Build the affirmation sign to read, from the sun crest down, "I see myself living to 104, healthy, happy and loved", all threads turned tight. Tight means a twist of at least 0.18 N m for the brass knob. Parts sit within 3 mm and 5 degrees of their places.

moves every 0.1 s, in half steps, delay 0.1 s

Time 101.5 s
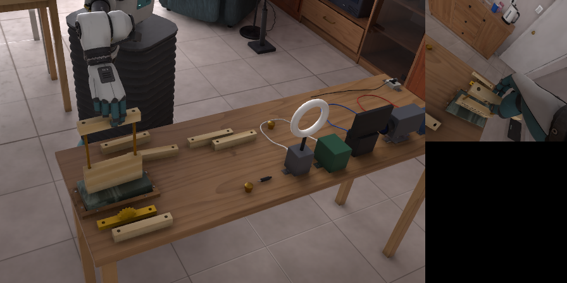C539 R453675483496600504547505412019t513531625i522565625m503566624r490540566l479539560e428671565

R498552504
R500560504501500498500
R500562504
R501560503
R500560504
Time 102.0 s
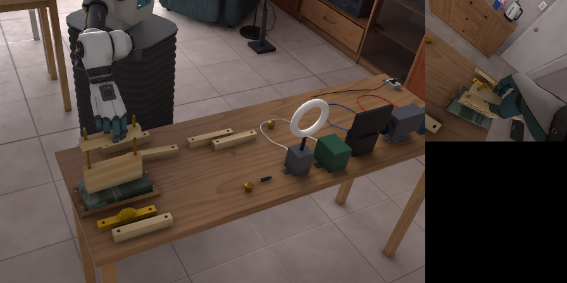C539 R453689483496600504547505412019t513531625i522565625m503566624r490540566l479539560e421681567

R500558504
R498554504
R501540503
R500524504
R500508504
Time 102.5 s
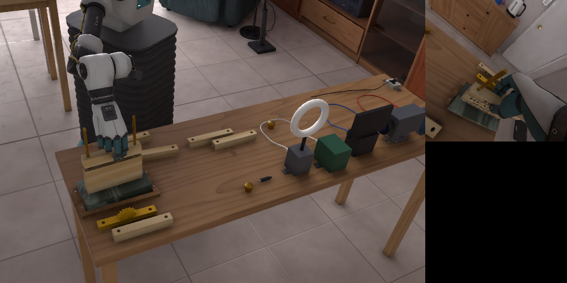C539 R453704483496600504547505412019t513531625i522565625m503566624r490540566l479539560e414688569

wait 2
Rt500511497i500495499m500495498
R498494504t500504499i500498499m500498499
Rt500499500i500501500m500501500
Rt500497500i500503500m500503500
Rt500495500i500505500m500505500
Rt501487499i501510501m501510501
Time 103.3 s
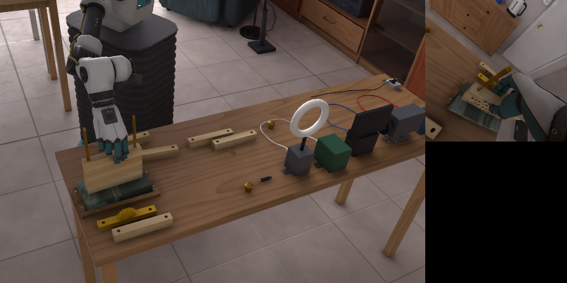C539 R453705483497600504547505412024t513529626i522567625m503568624r490540566l479539560e413689569

Rt502491499i501506500m502507501
Rt502495499i501501500m503501501
Rt501500499i501498500
R500486504t501502500m501497500
R500472504
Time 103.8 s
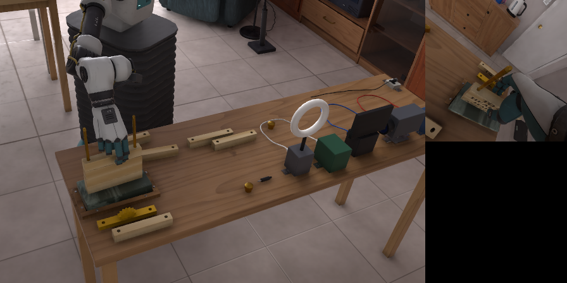C539 R453705483497600504547505412039t515520624i523573625m506574625r490540566l479539560e413689569

R507450508496500498500
R519428515490500497500
R537412524481500493500
R554410535475500492500
R567424548470500489500
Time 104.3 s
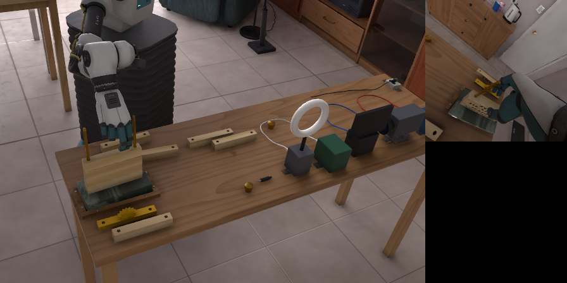C539 R456692485499600498547499412036t515521625i524573625m506573625r490540566l479539560e416686568

R574446561467500490500
R572478573469500491500
R565514583473498491500
R551546585482496495500
R540566584488496498500
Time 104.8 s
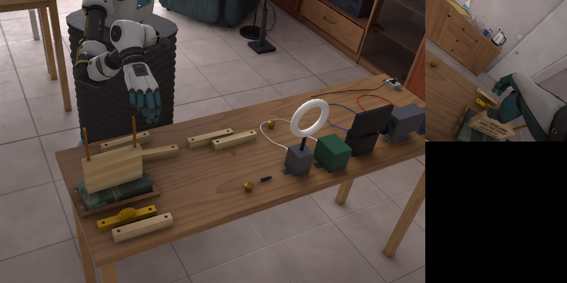C539 R474683499507596472546472416036t515521625i524573625m506573625r490540566l479539560e417698573

R535576577495498502500
R533582571500498504500
R536586566504500509500
R537586560508502511500
R541586551512504515500
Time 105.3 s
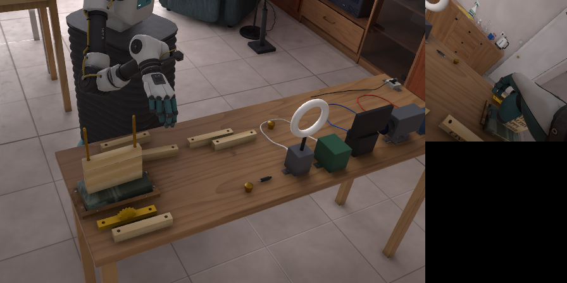C539 R483702517506594467548469418036t515521625i524573625m506573625r490540566l479539560e419716587

R546580542518506518500
R543564531518506518500
R533542519513504514500
R518520509507502508500
hold
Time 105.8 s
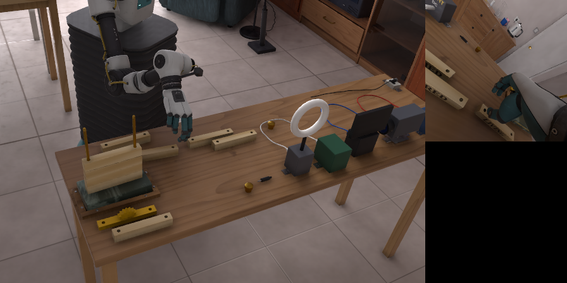C539 R493721526492597479547486413036t515521625i524573625m506573625r490540566l479539560e437723601

hold
hold
R501496503
B500500499
B500500489
B500500472
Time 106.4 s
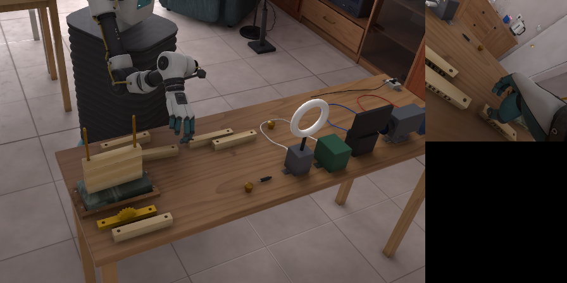C539 R493722527490598481547487413036t515521625i524573625m506573625r490540566l479539560e438723601

B500500460
B500500461
B500500474
hold
hold
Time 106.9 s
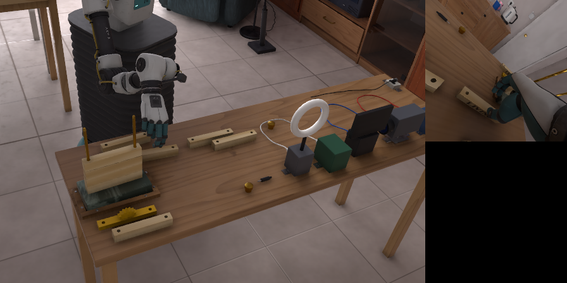C539 R473722520488598482536487408036t515521625i524573625m506573625r490540566l479539560e428723601

hold
hold
hold
R499510506
R500526509
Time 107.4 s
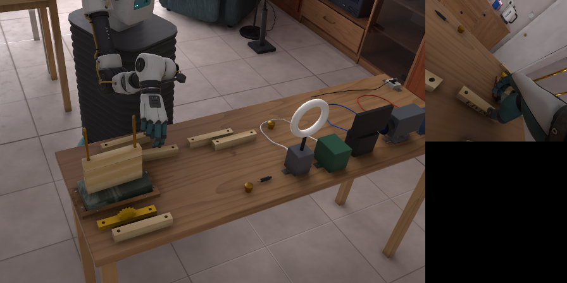C539 R474722520488598482537487408036t515521625i524573625m506573625r490540566l479539560e428723601

R501544507
R500550504
R500544504
R500530504
R499514502
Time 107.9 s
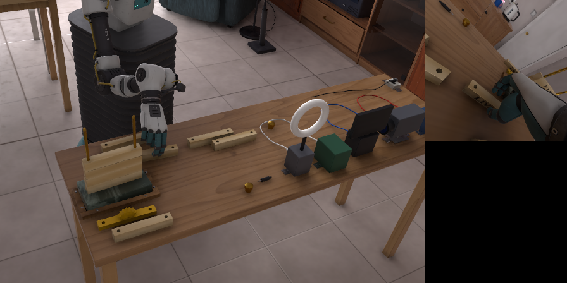C539 R474732521488598482537488408036t515521625i524573625m506573625r490540566l479539560e425727605

hold
hold
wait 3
R502496501
hold
hold
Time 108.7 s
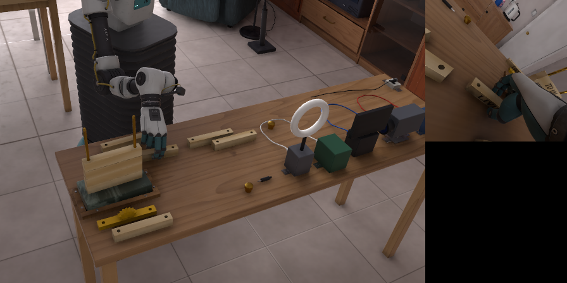C539 R474735521488598482537487408036t515521625i524573625m506573625r490540566l479539560e425727606

hold
R499494502t501509500i498496500m498496500
Rt500510500i499497501m498495500
Rt500510500i499495500m498494499
Rt501511499i500493499m499493498
Rt501512498i500492498m500493498
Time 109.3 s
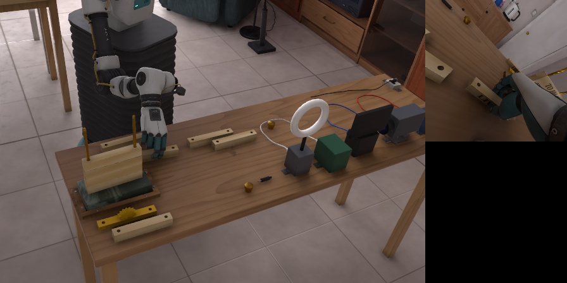C539 R474734521488598482537487408021t516531625i522567626m504567625r490540566l479539560e425727605

Rt501514497i500493498m500493497
Ri499493498m500493497
Rt499514496i499493498
Rt498515496
hold
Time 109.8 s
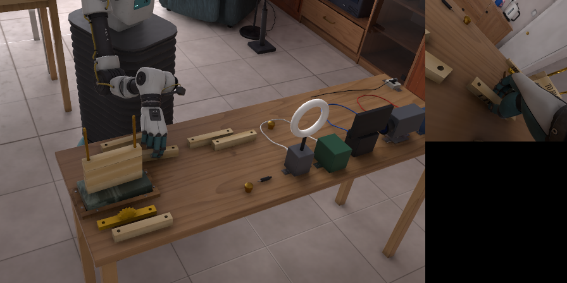C539 R474734521488598482537487408019t515532625i522566625m503566624r490540566l479539560e425727605

hold
R499480502
R499458502
R498426499495498497500
R496404495488498496500
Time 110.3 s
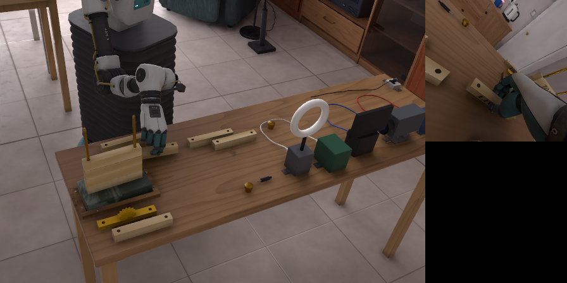C539 R474730520488598482537487408019t514532626i522566625m503566624r490540566l479539560e425726604

R490388488480496492500
R487386482471492487500
R485386477465492484500
R486386475467492485500
R491384475472494488500
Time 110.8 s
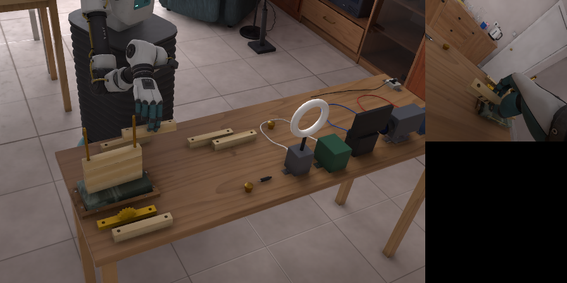C539 R471700514500591459539462416019t514532626i522566625m503566624r490540566l479539560e421721595

R493384474480496492500
R488388467493496496500
R479394453505496503500
R463408436518496509500
R450426422527494514500
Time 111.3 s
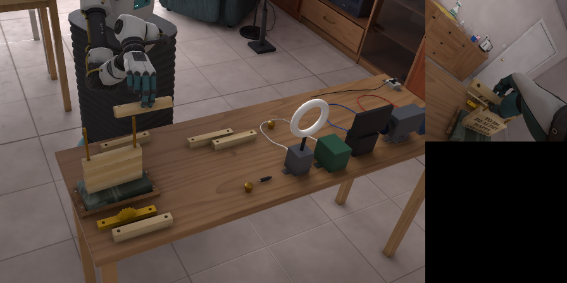C539 R467675503503590456542459419019t514532626i522566625m503566624r490540566l479539560e424703580

R441442418530494516500
R439454419530492516500
R445468429528492516500
R452480437524494515500
R468496461515496510500
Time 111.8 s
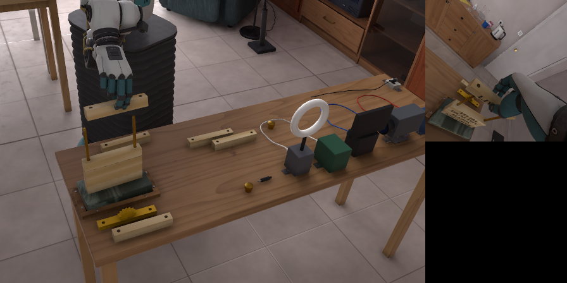C539 R454665485493597479550485415019t514532626i522566625m503566624r490540566l479539560e427680570

R486508484
R496514498
R499512502
hold
R500500504
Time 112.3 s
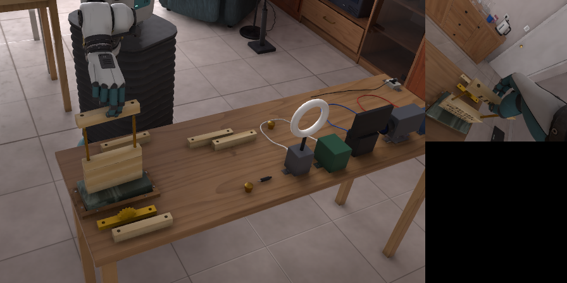C539 R451668481490598483552490415019t514532626i522566625m503566624r490540566l479539560e428673569

hold
hold
hold
R500498504505504503500
R502498505511506506500
R503498506
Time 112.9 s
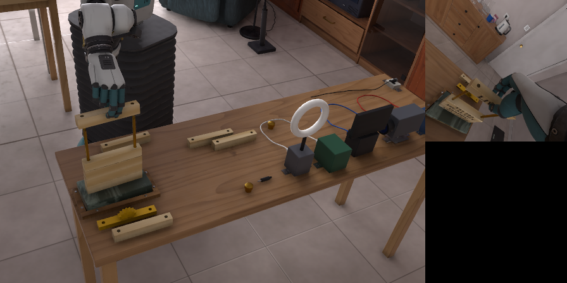C539 R450669481489598485550493414019t514532626i522566625m503566624r490540566l479539560e430671569

R502498505504502502500
R500504504
R498508504
R498512504
R500510504
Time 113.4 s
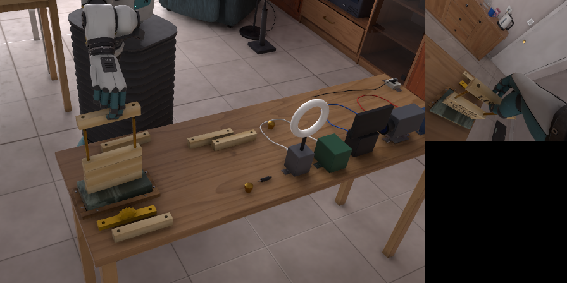C539 R451670482487599489549496413019t514532626i522566625m503566624r490540566l479539560e430671569

R500508504
R500508504
R502504505
hold
R501496503
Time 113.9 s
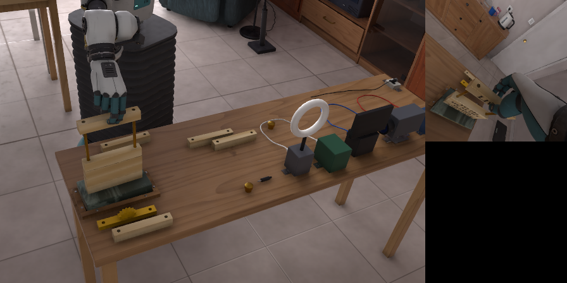C539 R451673482487599489549496413019t514532626i522566625m503566624r490540566l479539560e429674569

R498496499
R496496503
R495496506
R497500505
R501502503
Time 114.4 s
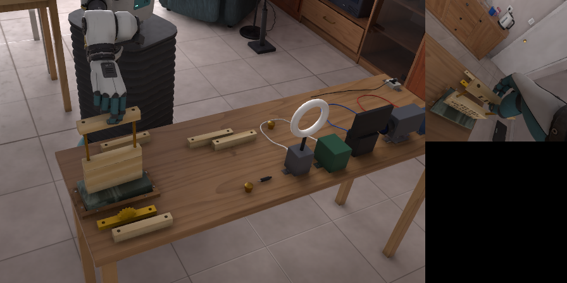C539 R451674482487599488549496413019t514532626i522566625m503566624r490540566l479539560e429674569

hold
hold
hold
R500508504
R501522503
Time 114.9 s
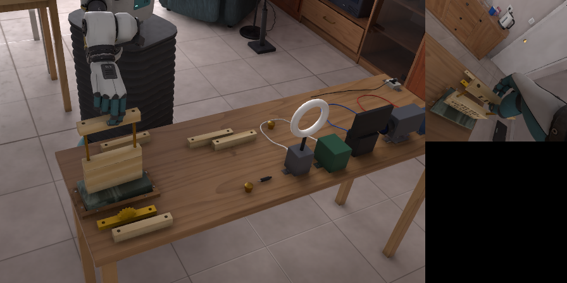C539 R451675482487599488549496413019t514532626i522566625m503566624r490540566l479539560e428675569

R499540502
R499550502
R499560502
R501562503
R500558504
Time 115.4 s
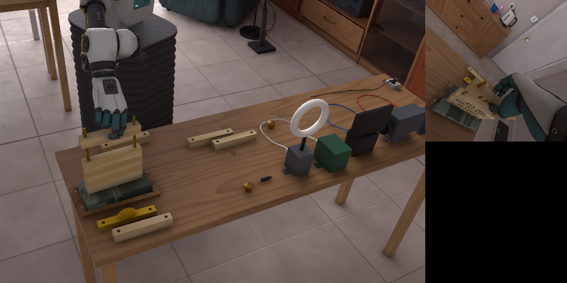C539 R451687482487598488549496413019t514531626i522566625m503566624r490540566l479539560e425682570

R498552504
R498536504
R500522504
R501508503
hold
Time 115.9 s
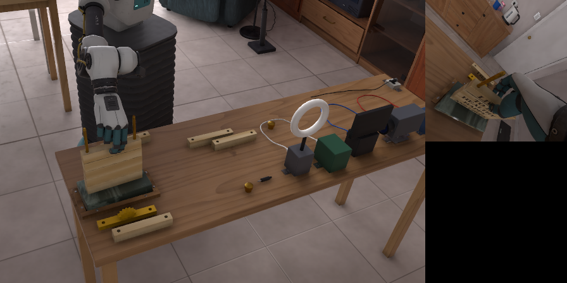C539 R451698482487599489549496413019t514532626i522566625m503566624r490540566l479539560e420690573

hold
Rt500512497i500495499m500495498
R499494502t500504499i500498499m500498499
Rt500499500i500501500m500501500
Rt500497500i500503500m500503500
Rt500495499i500505500m500505500
Rt500487499i500510501m501510501
Rt501490499i501505500m502506501
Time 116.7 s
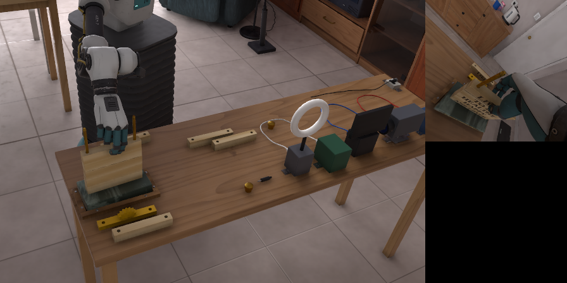C539 R451698482487599488549496413026t514528626i522569625m503569624r490540566l479539560e420690573

Rt501495499i501501500m503501501
hold
R498488504t500502500m501497500
R498474504
R497456510496500498500
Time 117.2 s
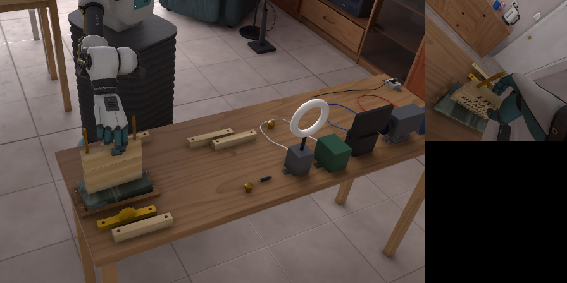C539 R451697482487599488549496413038t515520624i523573625m506573625r490540566l479539560e421690572

R494442524489500494500t500501500
R490444542480500490500
R488464559475500487500
R490486571474500484500
R498508582476500485500
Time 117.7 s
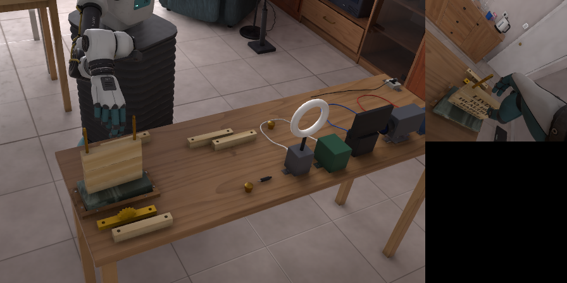C539 R449687489494597475548481414036t515521625i523573625m506572625r490540566l479539560e404697575

R504524592480500487500
R509542595487500491500
R512552594494500495500
R513562588503500499500
R510568582507500504500
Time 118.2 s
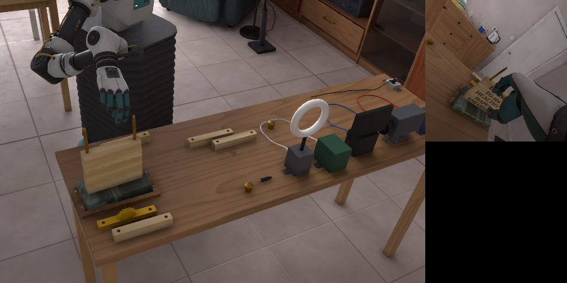C539 R450695511501592462546466418036t515521625i523572625m506572625r490540566l479539560e377701584

R506574575514500507500
R502576571520498510500
R497574562523496512500
R496570552522496514500
R496554534515498510500
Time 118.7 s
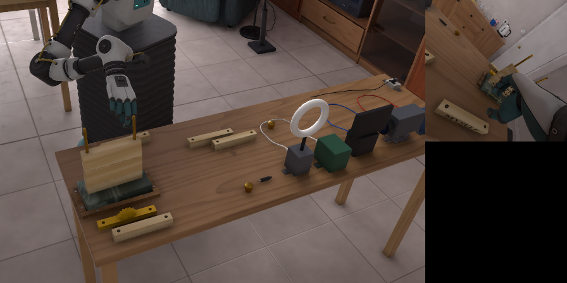C539 R451715528495597475549481415036t515521625i523572625m506572625r490540566l479539560e377711592

R498538521511498506500
R499516511
hold
R501496503
hold
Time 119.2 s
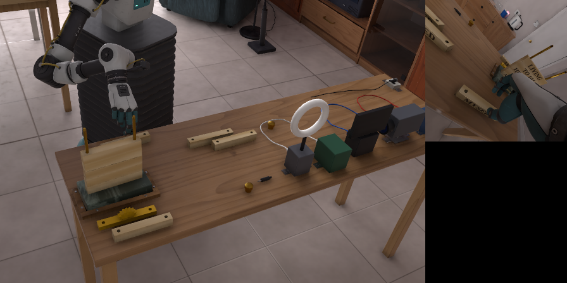C539 R450722532491598481550488414036t515521625i523572625m506572625r490540566l479539560e377714594

hold
R501510503
R500526504
R500544504
R500550504
R501544503
R501530503
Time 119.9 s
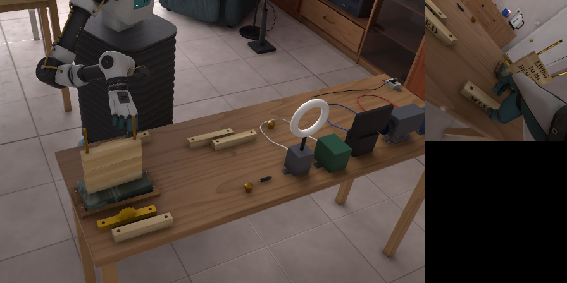C539 R450730532491598482550488414036t515521625i523572625m506572625r490540566l479539560e378718599

R501514503
hold
hold
hold
Rt500508501i499497501m498496501
Rt500510500i499495500m498494499
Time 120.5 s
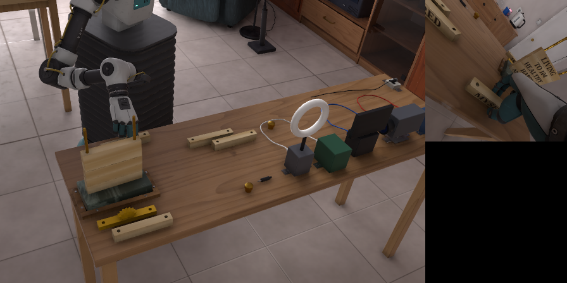C539 R450734533491598481550488414034t515522625i523572625m505571625r490540566l479539560e379721602

Rt501511500i499495500m498494499
Rt502512499i500493499m500493498
Rt502513498i500494499m500493498
Rt501514497i500493498m500493497
Rt500514497i499493498
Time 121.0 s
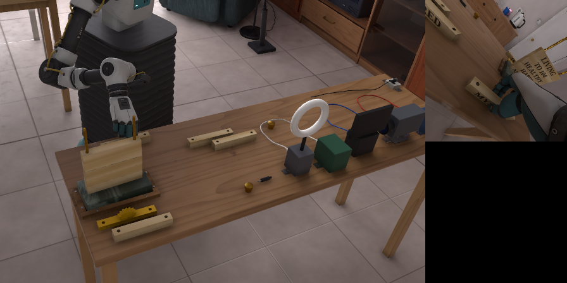C539 R450734533491598481550488414020t516531626i523566625m504566625r490540566l479539560e379721602

Rt499514496
hold
Rt498515496
hold
hold
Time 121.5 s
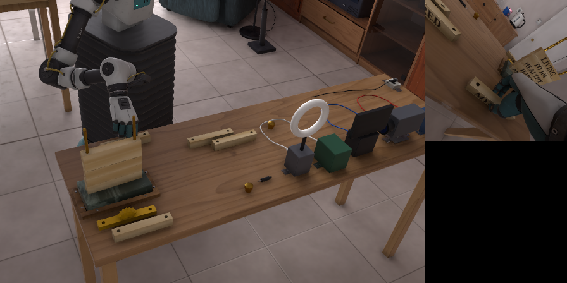C539 R450734532491598481550488414019t514532626i522566625m503566624r490540566l479539560e379721602

R499482502
R500462500
R504434497496500498500
R506414492491500495500
R512400481482500491500
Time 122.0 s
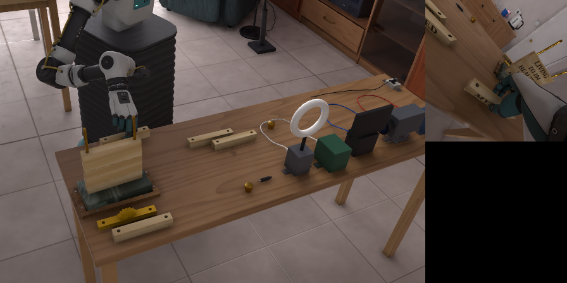C539 R450726532492598480550487415019t514532626i522566625m503566624r490540566l479539560e378717598

R518400469474500484500
R525402461471500483500
R529404457472502484500
R530406455475504487500
R531406453479506489500
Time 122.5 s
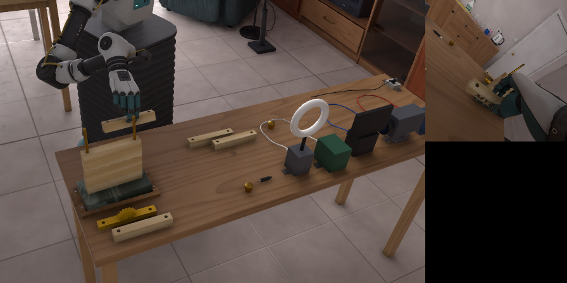C539 R456702522504592460546463419019t514532626i522566625m503566624r490540566l479539560e381712591

R531404453484506492500
R529406452491508495500
R526406450496508498500
R523406447500506500500
R512406438507504504500
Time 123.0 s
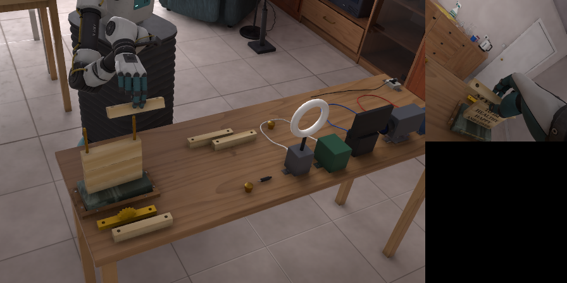C539 R463680508506588452540454420019t513532626i522566625m503566624r490540566l479539560e409711584

R498414429514504507500
R480430426521500511500
R463450427527494514500
R450470431530490516500
R445488438529490517500
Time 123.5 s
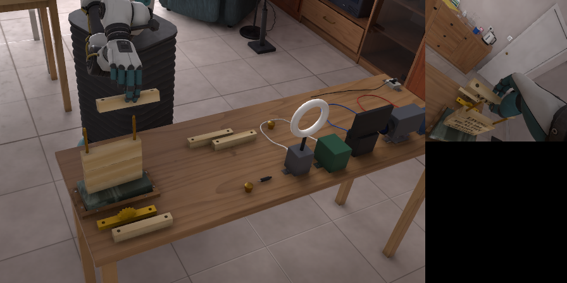C539 R458663489497596471545476414019t513532626i522566625m503566624r490540566l479539560e429682571

R451504455524490515500
R462512469517492511500
R477516484511496506500
R489514494
R496512503
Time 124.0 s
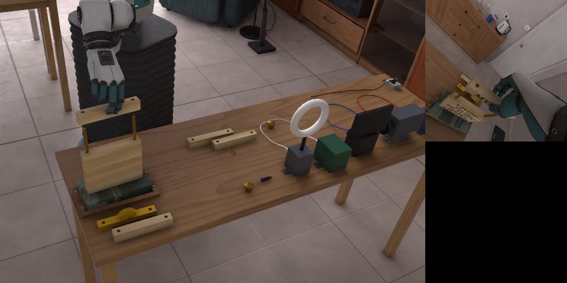C539 R450666481490598485551492415019t513532626i522566625m503566624r490540566l479539560e429670569

R498508504497500501500
R500504504
hold
hold
hold
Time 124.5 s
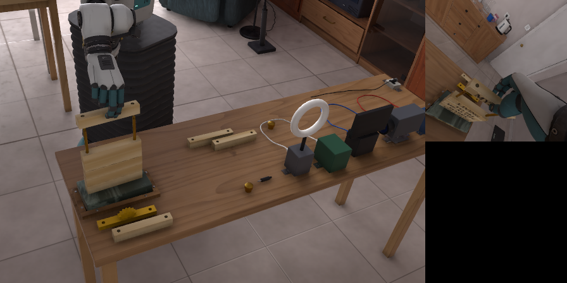C539 R450669481490598484551491415019t513532626i522566625m503566624r490540566l479539560e428673569

R501496503504504500500
R501498503508508502500
R503498504508508502500
R503500504
R500504504
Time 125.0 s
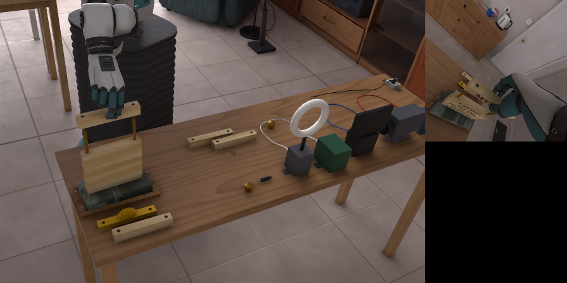C539 R450669481488599489548496412019t513532626i522566625m503566624r490540566l479539560e430670569

R498508504
R498510504
R500510504
R500508504
R500508504
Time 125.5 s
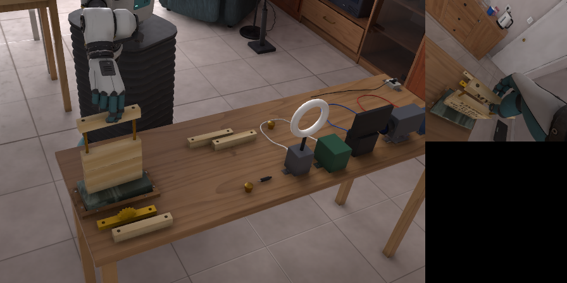C539 R450672481488599489548496412019t513532626i522566625m503566624r490540566l479539560e429672569

hold
R503500504
R501496503
R498496499
R496496503
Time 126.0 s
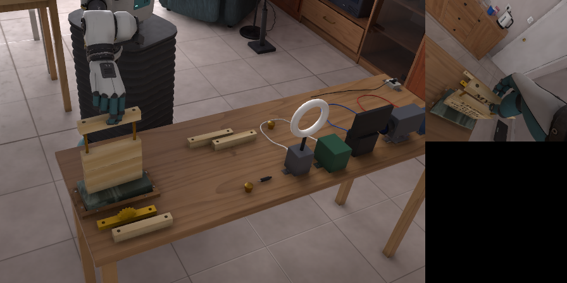C539 R451673481488599489548496412019t513531626i522566625m503566624r490540566l479539560e429673569

R495498506
R497500505
R501502503
hold
hold
